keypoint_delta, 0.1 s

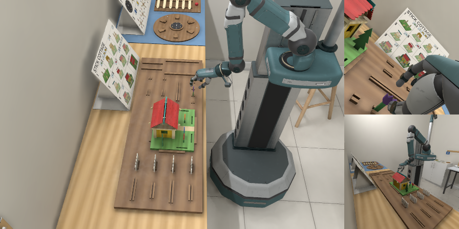R 138 1158 1178, -33 94 7, -92 -34 17, 13, tips 15 29 124, 21 75 125, 5 41 64. Base. Camera 1258, 1 76 65, 100 -1 0

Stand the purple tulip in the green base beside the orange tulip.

R500500498504502501496499502t500501500i500500500m500500500 B491500501
